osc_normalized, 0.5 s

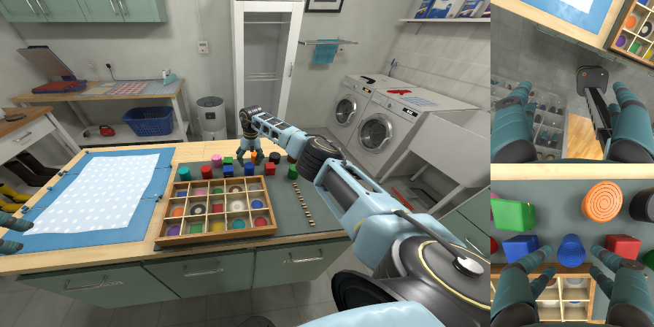R 628 -310 95, 0 0 -100, -34 -94 0, 51, tips 19 -34 131, 19 33 131, -19 34 131, -19 -34 131. L 383 286 339, 0 0 -100, 0 -100 0, 112, tips 19 66 131, 19 -66 131, -19 -66 131, -19 66 131. Base. Head -26 41. Camera 129 -37 581, 67 -34 -66, -45 -90 0

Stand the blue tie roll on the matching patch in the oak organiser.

[0.003, 0.012, -0.069, 0.000, 0.000, 0.000, 0.07, 0.000, 0.000, 0.000, 0.000, 0.000, 0.000, 0.000, 0.000, 0.000, 0.000, 0.000, 0.000, 0.000, 0.000, 0.000, 0.000, 0.000, 0.000, -1.00, 0.000, 0.000, 0.000, 0.000, 0.000, 0.000, 0.000, 0.000, 0.000, 0.000, 0.000, 0.000, 0.000, 0.000, 0.000, 0.000, 0.000]
